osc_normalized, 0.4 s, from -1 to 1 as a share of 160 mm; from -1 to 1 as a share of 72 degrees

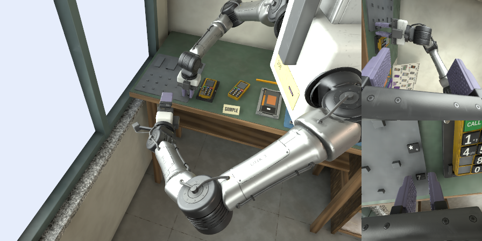R 351 -325 886, 0 0 -100, -93 36 0, 23. L 445 -81 1045, -12 -99 0, 0 0 100, 94. Base. Camera 433 661 1787, -3 -67 -74, -100 4 1

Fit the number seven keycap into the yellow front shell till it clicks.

[0.001, 0.000, -0.033, 0.000, 0.000, 0.000, 0.51, 0.000, 0.000, 0.000, 0.000, 0.000, 0.000, -1.00, 0.000, 0.000, 0.000]
